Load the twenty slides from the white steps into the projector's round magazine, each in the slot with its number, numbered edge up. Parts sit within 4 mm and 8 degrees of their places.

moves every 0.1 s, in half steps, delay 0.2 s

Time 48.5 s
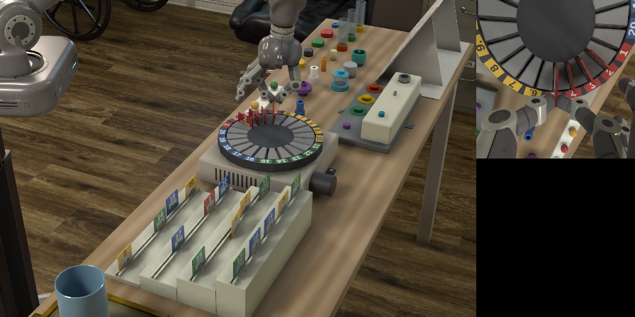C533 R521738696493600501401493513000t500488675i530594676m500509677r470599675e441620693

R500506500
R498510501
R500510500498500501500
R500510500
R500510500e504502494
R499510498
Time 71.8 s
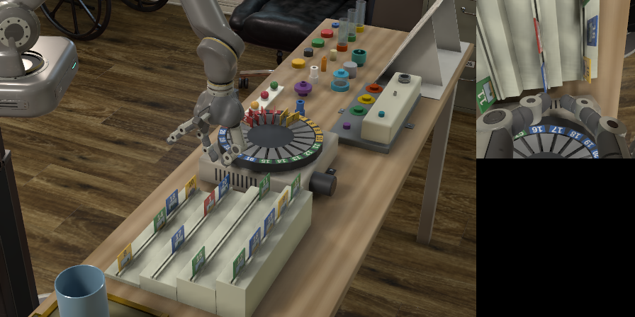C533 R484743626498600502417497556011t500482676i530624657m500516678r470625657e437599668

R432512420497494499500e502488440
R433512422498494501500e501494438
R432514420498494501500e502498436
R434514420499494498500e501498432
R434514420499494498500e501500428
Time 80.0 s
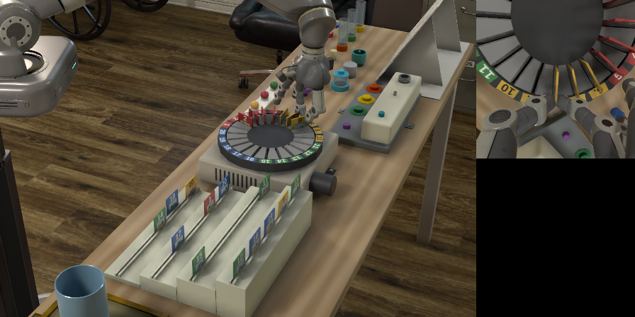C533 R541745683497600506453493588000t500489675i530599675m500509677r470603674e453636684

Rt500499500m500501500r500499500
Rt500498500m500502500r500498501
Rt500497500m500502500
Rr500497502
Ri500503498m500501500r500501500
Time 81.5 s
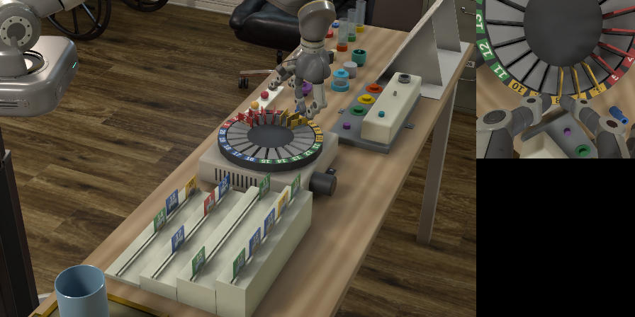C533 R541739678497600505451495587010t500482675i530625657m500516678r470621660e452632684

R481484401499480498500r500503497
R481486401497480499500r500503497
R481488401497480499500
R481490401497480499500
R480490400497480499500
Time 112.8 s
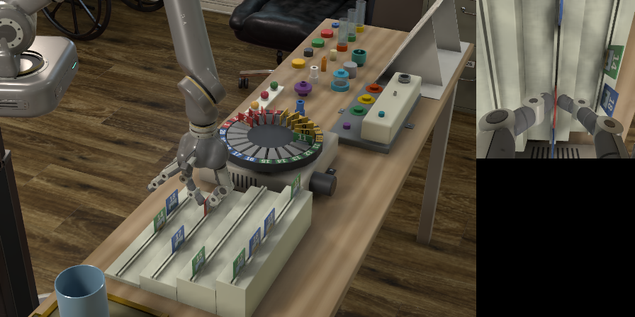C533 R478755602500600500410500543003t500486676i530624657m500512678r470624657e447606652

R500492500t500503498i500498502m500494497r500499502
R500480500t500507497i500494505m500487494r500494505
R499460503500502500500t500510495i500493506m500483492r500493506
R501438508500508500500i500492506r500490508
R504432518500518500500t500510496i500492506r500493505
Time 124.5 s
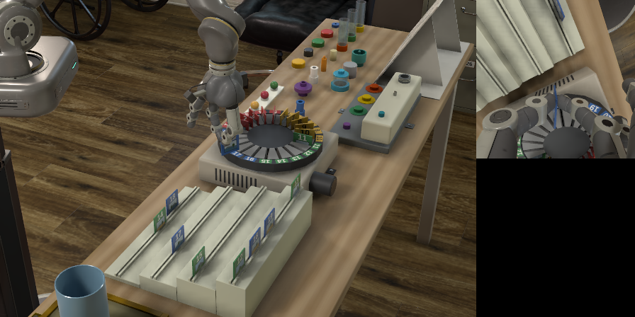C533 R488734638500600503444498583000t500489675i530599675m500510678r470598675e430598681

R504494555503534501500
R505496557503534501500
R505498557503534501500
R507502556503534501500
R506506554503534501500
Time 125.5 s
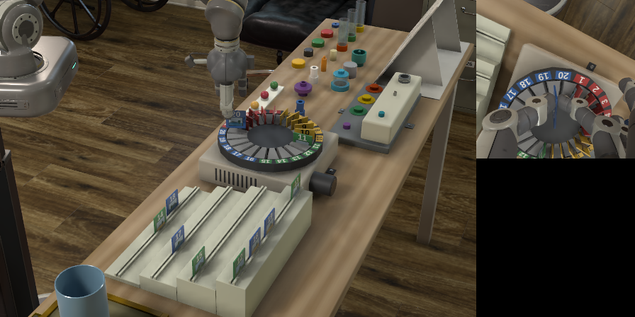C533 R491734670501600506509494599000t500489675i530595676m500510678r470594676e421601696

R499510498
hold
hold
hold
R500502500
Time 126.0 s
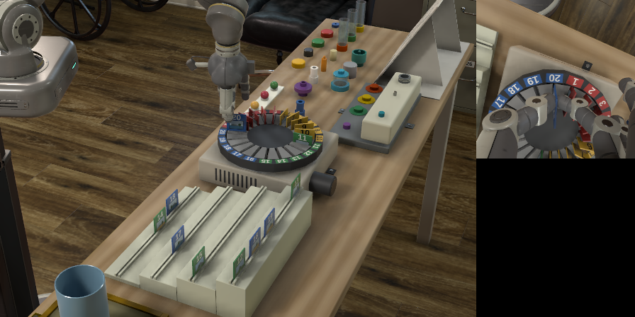C533 R491738673501600507513493599000t500489675i530595676m500510678r470594676e422604698

R502506499
R502508499502500499500
R502508499
R499508498
R499510498
R500510500
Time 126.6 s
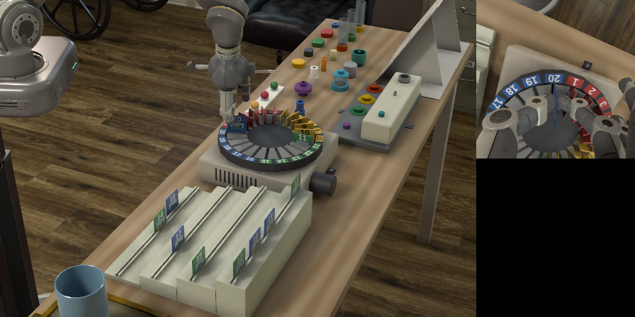C533 R491740673501600508513492599000t500489675i530595676m500510678r470594676e424604697

R500510500
R500510500
R500510500
R500508500
R500508500
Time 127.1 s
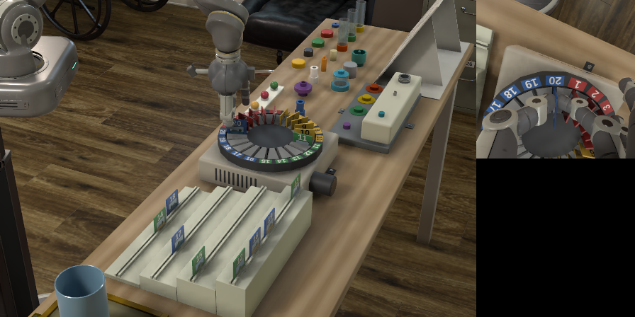C533 R491743673501600508513492599000t500489675i530595676m500510678r470594676e425606698

R499508498
hold
R500500500
hold
hold
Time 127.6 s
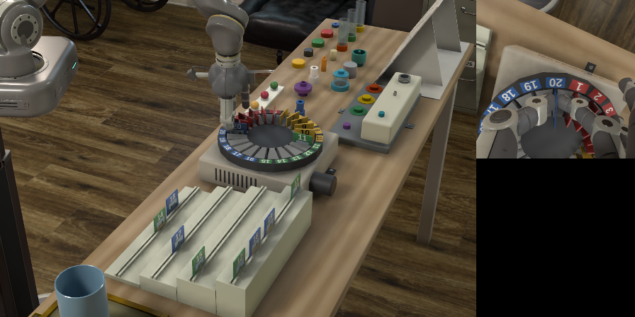C533 R491745673501600508513492599000t500489675i530595676m500510678r470594676e426607698

Rt500505498m500491496
Rt500499500m500499500
Rt500498500m500501500
Rt500497500m500502500
Rm500503500
Rt500498500i500502499r500502499
Ri500508496r500509496
Rt500498500i500517491r500519490
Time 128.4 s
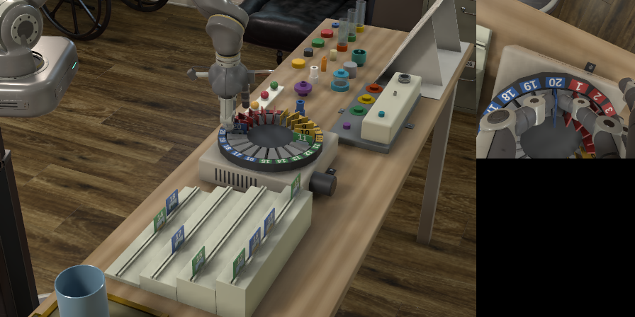C533 R491745673501600508513492599003t500486675i530595676m500512678r470594676e426607698

R500498500i500519489r500517490
R499492498i500516489r500518488
R501486497i500511492r500513490
R501478497i500509492r500510493
R503472481500496500500t500497501i500507494m500503500r500506496
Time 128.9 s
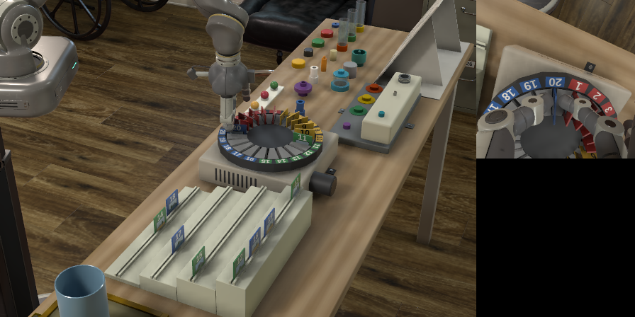C533 R491744673501600508513492599007t500484675i530614666m500514678r470614665e426607698

R507470456500490500500
R513474429498482501500t500498500m500502500
R519478409497472499500t500499500r500501499
R519482400497466499500
R519484398497464499500
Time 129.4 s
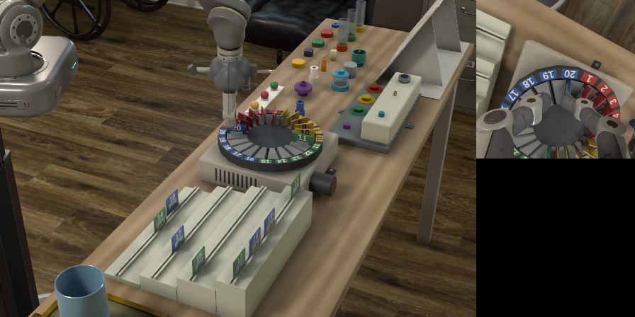C533 R493737664501600507505493600011t500482676i530624657m500516678r470623659e426603693

R519488398497464499500
R519490398497464499500
R519492398497464499500
R519494398497464499500
R519494398497464497500
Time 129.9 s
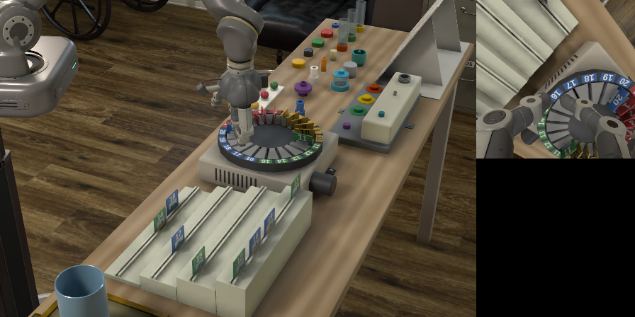C533 R498733635499600506470495595011t500482676i530624657m500516678r470623659e436603679

R519494398497464497500
R519496398497464499500
R519498398497464499500
R519500398497464497500
R519500398497464497500
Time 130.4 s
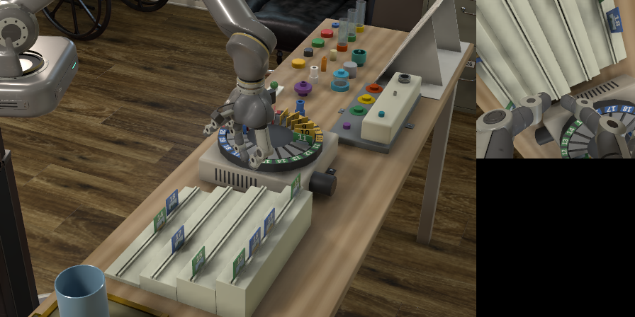C533 R504731607499600503438497579011t500482676i530624657m500516678r470623659e446607662

R519502400497466497500
R520504402497466497500
R515508410497470499500
R514510426499480498500
R511512449499488498500
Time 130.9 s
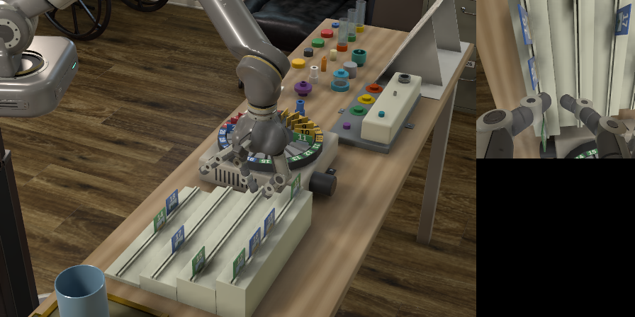C533 R509732578499600501415499553011t500482676i530624657m500516678r470623659e453615643

R506514473
R502512490
hold
hold
hold
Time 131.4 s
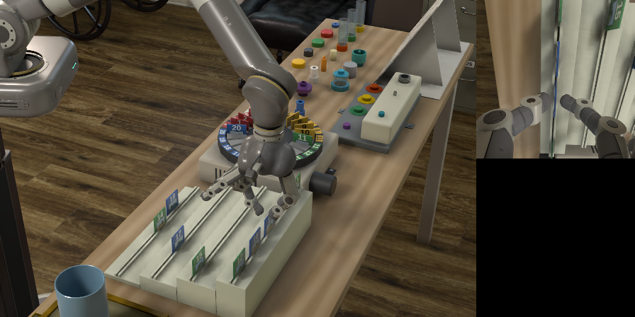C533 R511735566499600501410499543011t500482676i530624657m500516678r470623659e456621633

hold
R500508500
R497518499
R497522499
R500520500t500504500m500495500
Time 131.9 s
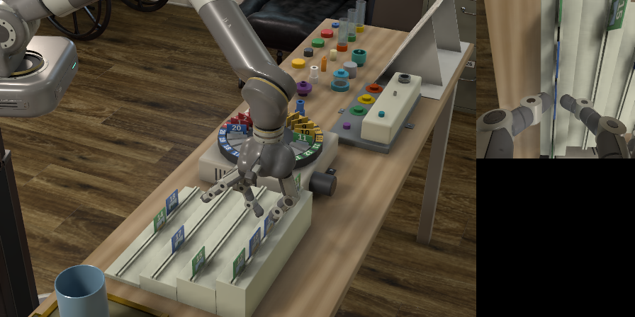C533 R511737566500600500410500543011t500482676i530624657m500516678r470623659e456621633

R500514500t500505500
R500508500t500505500m500494500
Rt500505500m500494500
Rt500505500m500495500
Rt500502499m500496498
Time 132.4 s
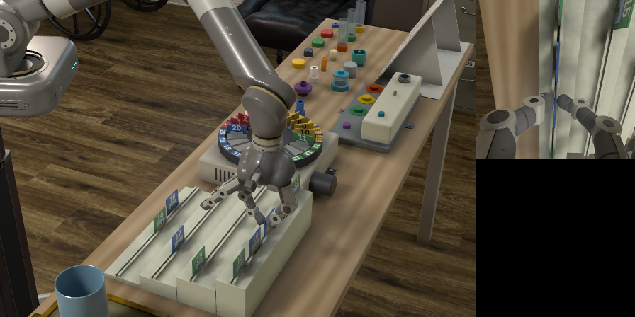C533 R511741566500600500410500543002t500486676i530624657m500511678r470623659e457624633

Rt500506497i500496504m500490495r500499501
R500498500t500509495i500493506m500484491r500495504
R500488500t500511495i500493506m500483492r500491507
R498476505t500511495i500492506m500482492r500491507
R494472527500504500500i500492506m500483492r500492506
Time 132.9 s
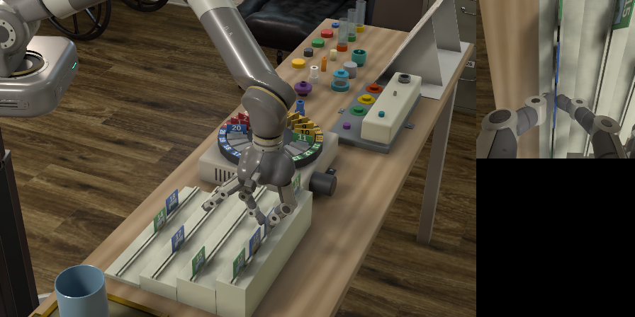C533 R511740566500600500410500543000t500488675i530620661m500509678r470620662e457623633

R489472551500510500500i500492506r500492505
R485476576501518502500i500492505r500492505
R482482593501526502500i500492505r500493504
R481488600503528501500i500494504r500492504
R481490600503528503500i500493504r500493504
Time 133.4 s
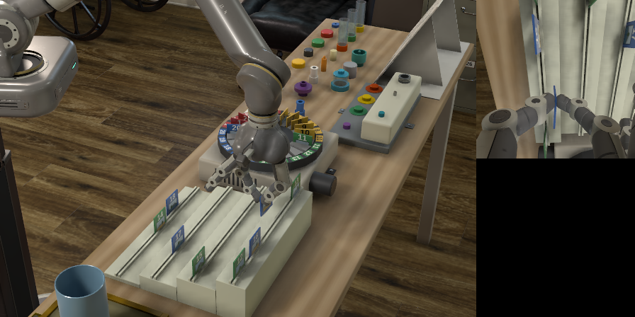C533 R509734576500600500414500550000t500488675i530610669m500509678r470608670e454616642

R480492598503530503500i500496502r500494503
R481496600503530503500i500498501r500495502
R479498601502528504500i500498501
R481498600502528504500i500497501r500497501
R481498600503528503500
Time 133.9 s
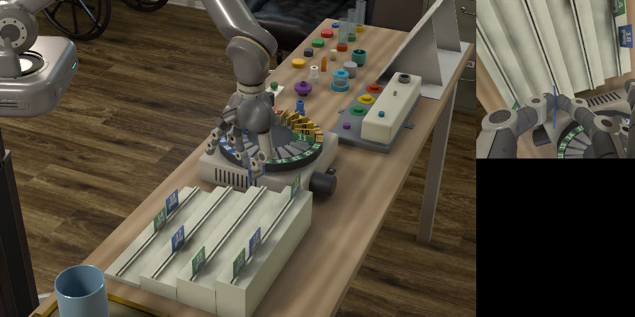C533 R503731607499600503434498575000t500488675i530601674m500509678r470597675e446607661

R480500598503528503500
R480502598503528503500i500497501
R481504600503528501500
R481506600503528501500
R480506598503528503500
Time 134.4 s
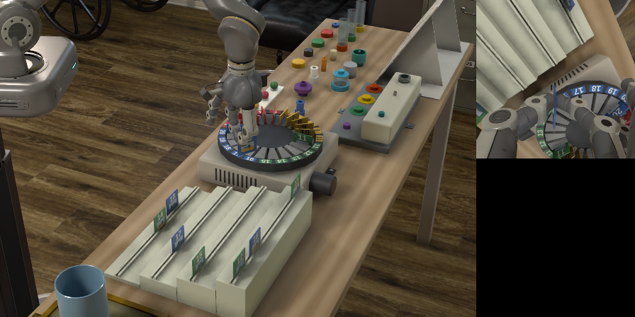C533 R497731635499600505457495590000t500488675i530597675m500509678r470595676e436602677

R481508591503526503500
R483512582503522501500
R487516565501514502500
R491520545501508502500
R497522523
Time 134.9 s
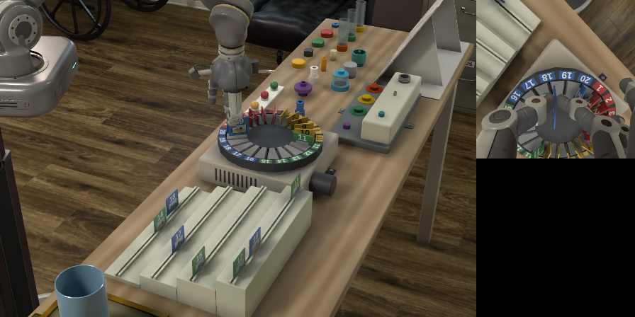C533 R492734661499600507480493598000t500488675i530596676m500509678r470595676e427601690

R500518504
R499510498
hold
hold
hold
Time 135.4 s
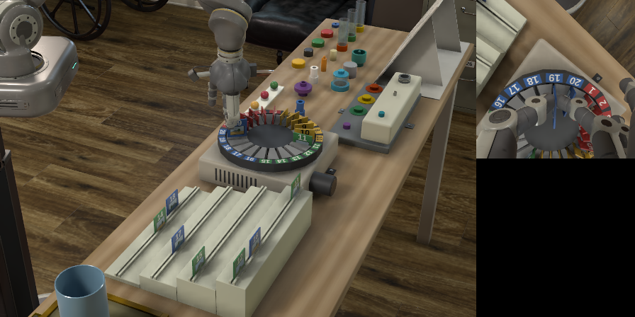C533 R491738665499600507482493598000t500488675i530595676m500509678r470595676e426603693

R500502500
R500504500499500498500
R501506502498500496500
R498510501
R498510501
R502510499
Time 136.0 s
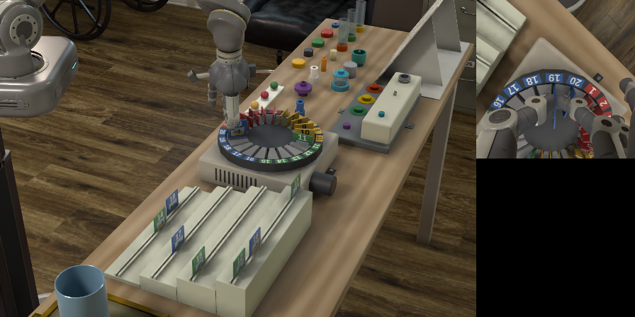C533 R491739665500600507482494598000t500488675i530595676m500509678r470595676e426603693

R502510499
R499510498
R500510500
R500510500
R500510500
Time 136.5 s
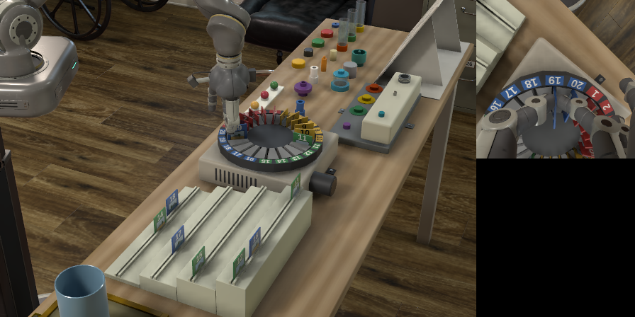C533 R491742665500600506482494598000t500488675i530595676m500509678r470595676e428605694

R500510500
R500506500
hold
hold
Rt500505498m500491496
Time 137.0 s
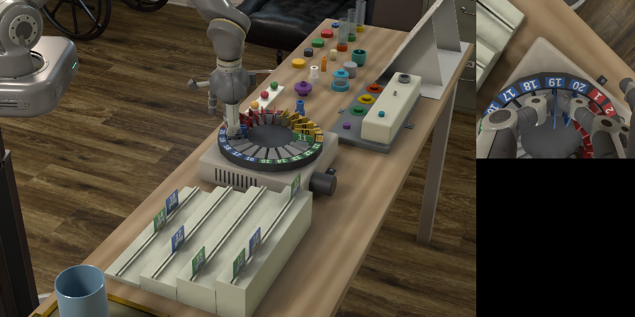C533 R491745665500600506482494598000t500488675i530595676m500509678r470595676e429607694

Rt500499500m500499500
Rt500498500m500501500
Rt500497500m500503500
Rt500497500
hold
Rt500499500i500510495m500502500r500510495
Ri500517491m500502500r500519489
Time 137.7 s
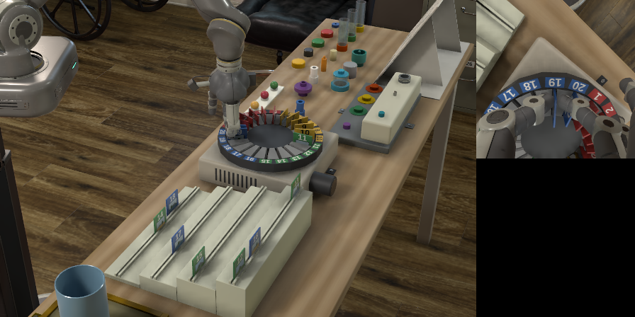C533 R491745665500600506482494598003t500486676i530595676m500512678r470595676e429607694

R499498498t500499500i500517490r500520488
R499494498i500516489r500518488
R499486498i500513490r500511492
R500478500i500510492r500508494
R493476490500496500500t500498500i500506495m500502500
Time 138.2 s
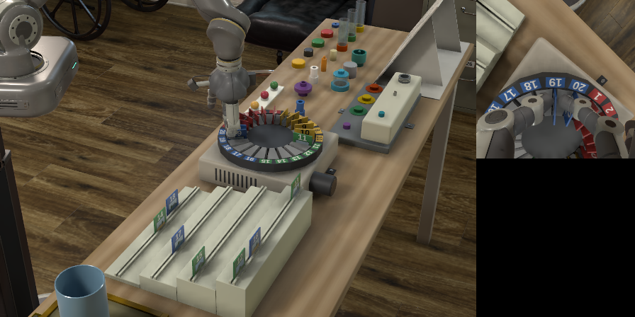C533 R491744665500600506482494598007t500484676i530614666m500514678r470616664e429606694

R481478471498490501500r500503497
R468486453497482499500m500502500
R459498442497472499500i500501499
R455506437497468499500
R455510437497468499500
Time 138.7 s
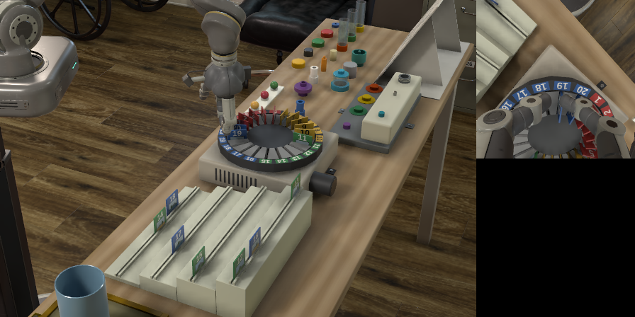C533 R487739659500600505474495596011t500482676i530624658m500516678r470624658e426601691

R455514437498466501500
R455516437498466501500
R455518437497466499500
R455520437497468499500
R455520437497468499500
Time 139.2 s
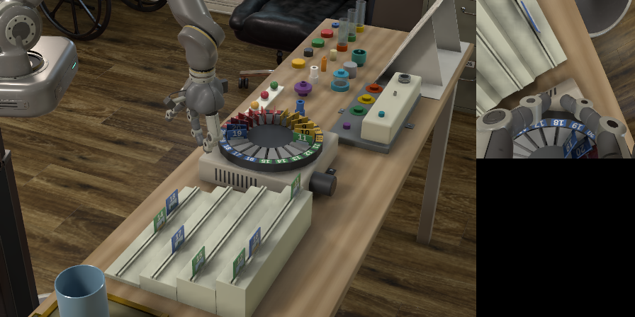C533 R476741643499600504447496585011t500482676i530625657m500516678r470625657e428597682

R457522438497466499500
R458526440497466499500
R456528440497466499500
R461528447497470499500
R468530457497478499500
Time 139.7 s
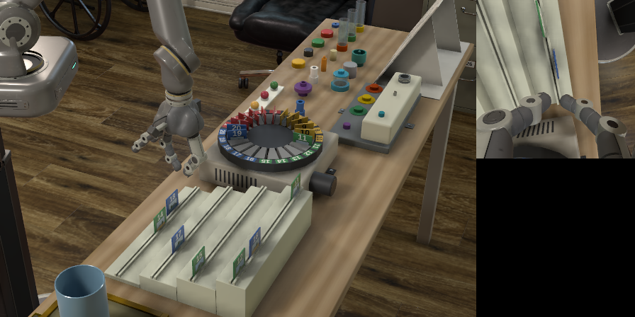C533 R462748624500600502421499561012t500482676i530625657m500516678r470625657e434596669

R478526470497486499500
R489520485
R496514495
hold
R500500500500500500500
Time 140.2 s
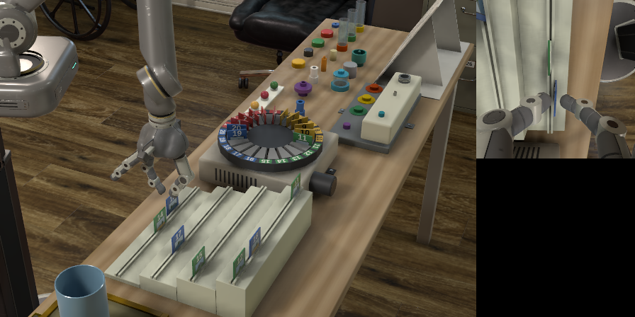C533 R455755614500600500411500546012t500482676i530625657m500516678r470625657e440599657

hold
hold
R500508500500498500500e509510505
R500518500e516516502
R503522501e516516493
R502520499t500504500m500496500
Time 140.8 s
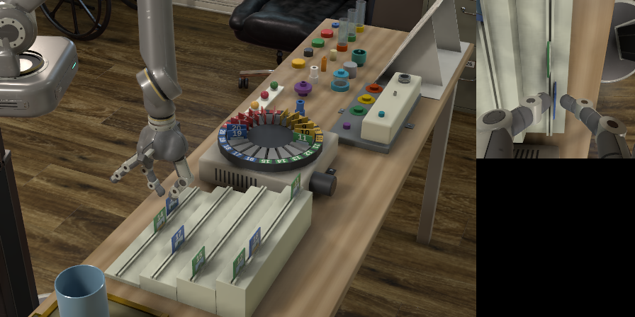C533 R455757613500600500411500545012t500482676i530625657m500516678r470625657e441600657

R500514500t500505500m500495500
Rm500495500
R500502500t500505500m500495500
Rt500505500m500495500
R500500500t500502500m500498500
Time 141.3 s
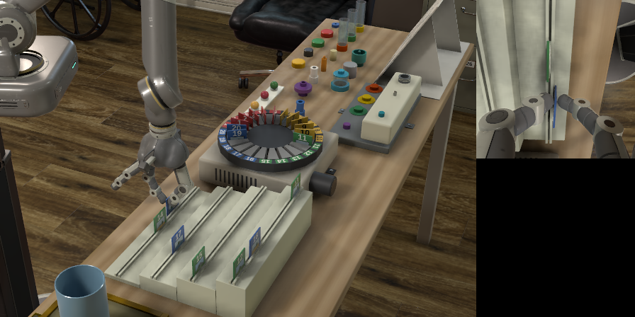C533 R455762614500600500411500545005t500485676i530625657m500513678r470625657e445604656

Rt500503498i500498502m500493496r500498502
R500498500t500507496i500493506m500486493r500494505
R500488500t500510495i500493506m500482491r500493506
R502472504i500492506r500492506
R514452516501508502500t500510496i500492506r500492506
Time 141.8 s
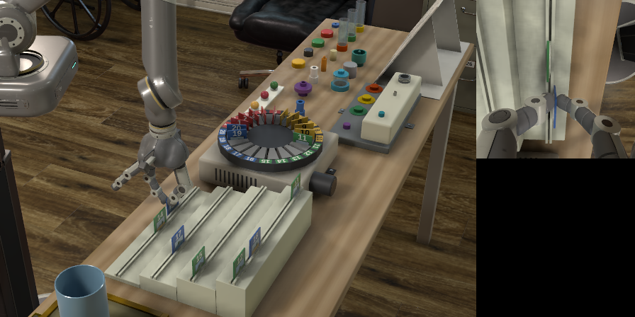C533 R455762614500600500411500545000t500488675i530623659m500510678r470623659e445604656

R528440529501516502500i500492506r500492506
R542442547501522502500i500492505r500492505
R552448558502526504500i500492505r500492505
R559454564502528504500i500492505r500492505
R562460567503528503500i500492505r500492505
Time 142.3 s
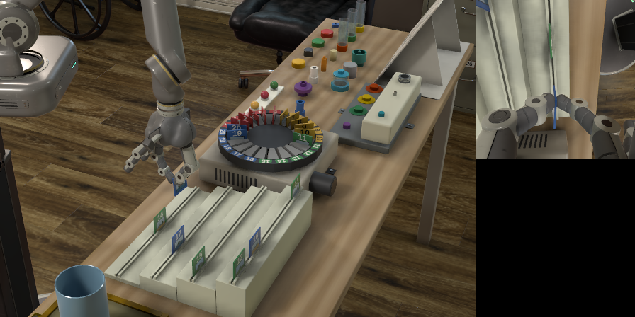C533 R461749620500600501416499554000t500488675i530610668m500509678r470611668e435596666

R562466567503528503500i500492504r500492504
R562470567503528501500r500493504
R564474570503528501500i500496502r500494503
R564478570503526503500i500496501
R559486564503524503500
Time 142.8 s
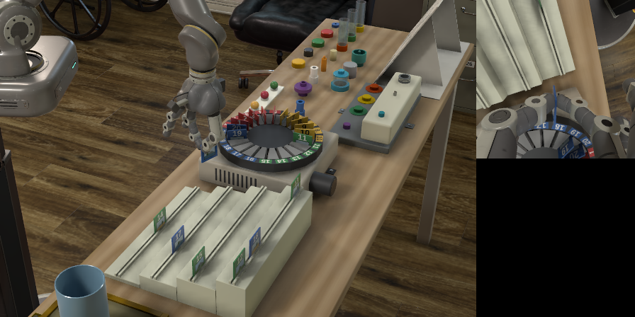C533 R477738638498600503434496575000t500488675i530598675m500509678r470599674e428596680

R552494558503522501500
R541504543502516499500
R528514529500508500500
R513518514
R504516505502500499500
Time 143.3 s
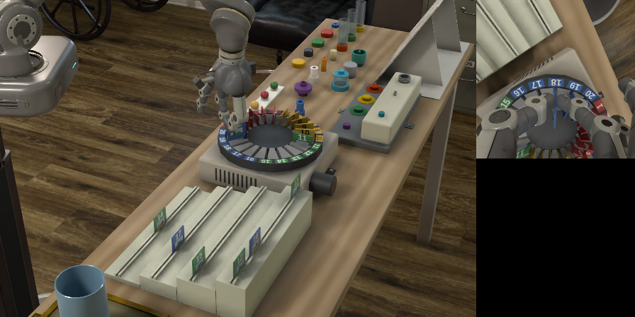C533 R492735655497600506451494587000t500488675i530594676m500509678r470595676e429601688

R500508500
hold
hold
hold
R499502498
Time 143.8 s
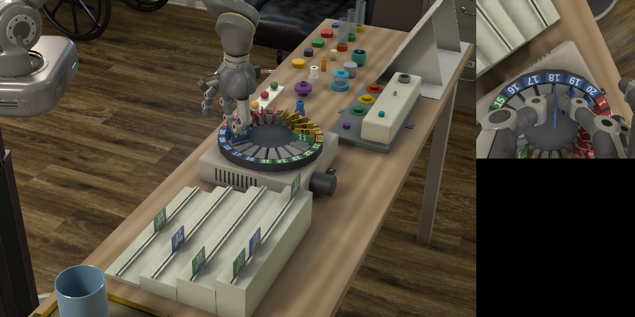C533 R494738657497600506452493588000t500488675i530594676m500509678r470595676e431604688

R499506498504502498500
R500510500
R500510500
R501510502
R501510502
R500510500
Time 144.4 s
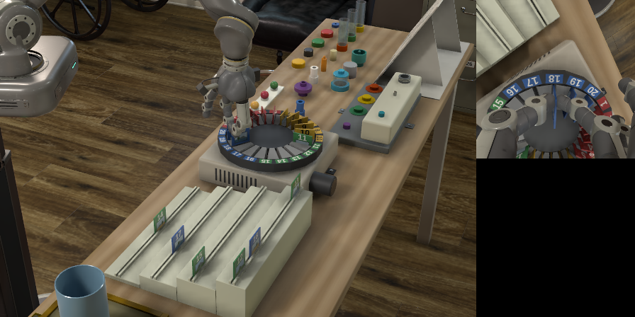C533 R494740657497600508453492588000t500488675i530594676m500509678r470595676e432604687

R499510498
R500510500
R500510500
R500510500
R500510500
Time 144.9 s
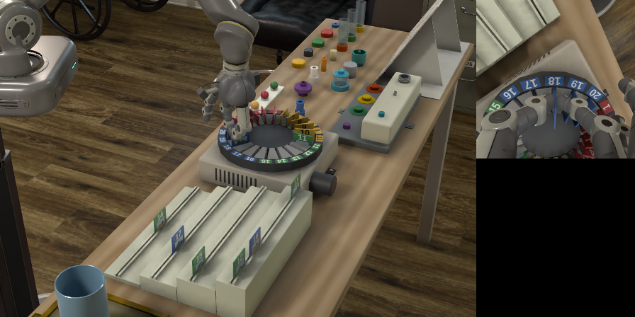C533 R494743657497600508453492588000t500488675i530594676m500509678r470595676e434606688

R500508500
hold
hold
hold
Rt500505498m500492497
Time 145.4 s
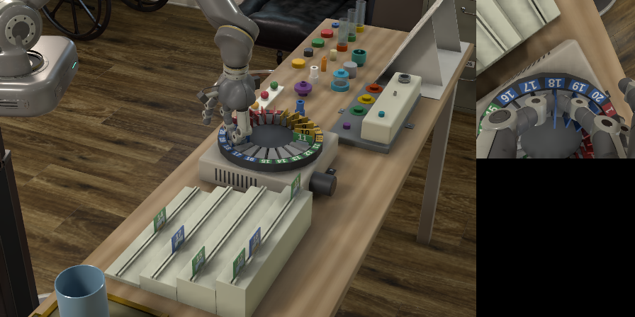C533 R494745657497600508453492588000t500488675i530594676m500509678r470595676e435607688

Rt500499500m500499500
Rt500498500m500501500
Rt500497500m500503500
hold
Ri500502499r500502499
Rt500499500i500512494m500502500r500512494
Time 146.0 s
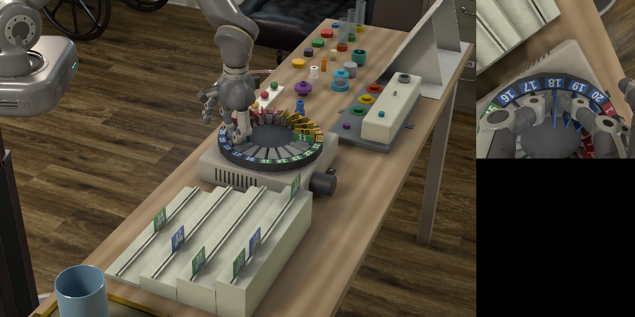C533 R494745657497600508453492588003t500486675i530594676m500512678r470595676e435607688

Rt500499500i500516491r500518490
R501498497t500499500i500521488r500518489
R501492497t500499500i500515491m500501500r500514490
R499484498i500511493r500512490
R499478498i500508493r500509493
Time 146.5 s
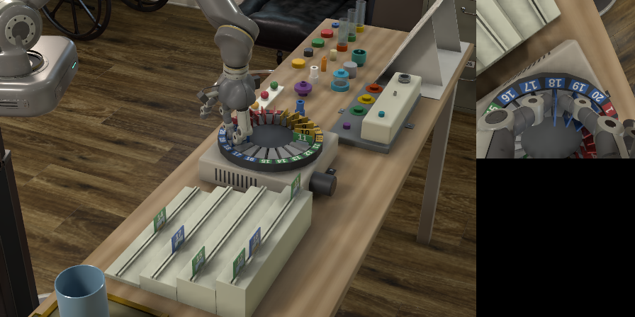C533 R494745657497600508453492588006t500484675i530613666m500514678r470613666e435607688

R495476485500498500500t500497500m500502500r500506495
R486476463499494498500i500503497
R476482436499490498500i500503497m500502500
R468488416497484499500i500503497
R465494404497480499500i500503497
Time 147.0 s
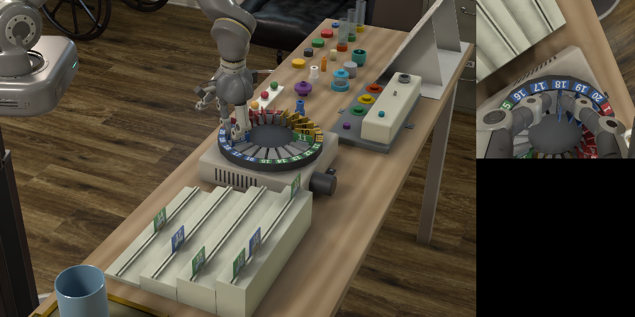C533 R492739651498600507450493586010t500482675i530620661m500516678r470624657e432603686

R464500402497480499500i500503497
R465504404497480499500i500506494
R465506404497478499500
R465506404497478499500
R464508402497480499500
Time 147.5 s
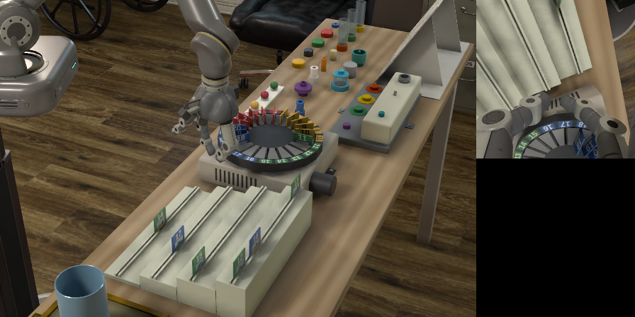C533 R482738625498600505434495575012t500481675i530618663m500516678r470624657e435599674

R464508402497480499500
R465510404497480499500
R465512406496480500500
R465514406495480498500e520516445
R466516408497480497500
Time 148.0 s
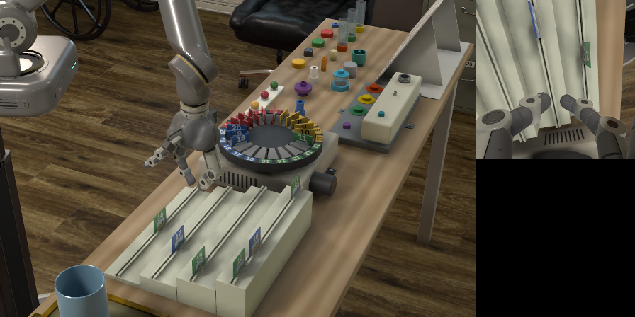C533 R472741597499600503420497560012t500481675i530619662m500516678r470624657e441600657

R467518410497480499500
R471520419497484499500
R476522434497488499500
R483520457
R490518478497498499500
